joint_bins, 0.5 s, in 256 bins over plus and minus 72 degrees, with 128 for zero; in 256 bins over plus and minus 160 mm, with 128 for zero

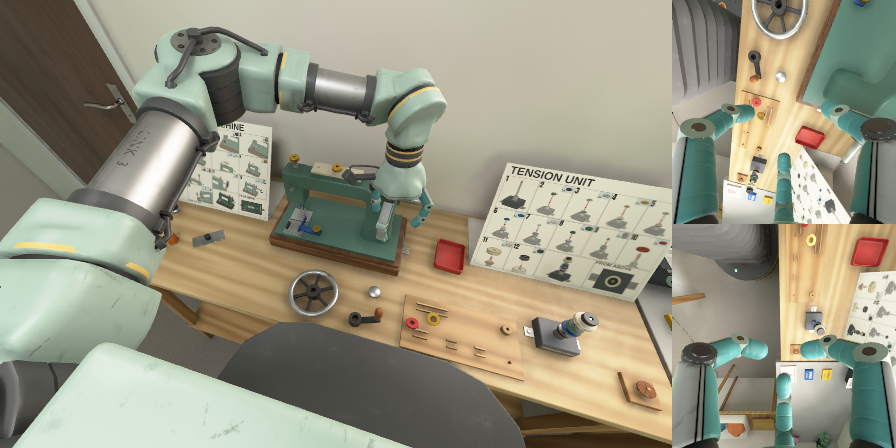R joints 146 74 -122 133 -105 120 -134, 304 -350 396, 0 0 -100, 86 -51 0, 40, tips 0 -28 133, 24 14 133, -24 14 133. L joints 100 14 -102 94 -103 93 94, 470 3 269, -8 -5 -99, 69 71 -10, 82, tips 0 55 147, 39 -23 146, -40 -23 146. Torso joints 464. Base. Head 16 51. Camera 99 19 695, 61 17 -77, 27 -96 0

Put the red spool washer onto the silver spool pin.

128 128 128 128 128 128 128 72 128 128 128 128 128 128 128 128 128 107 118 123 127 121 111 115 87 128 114 120 120 133 120 136 133 119 128 128 128 128 128 128
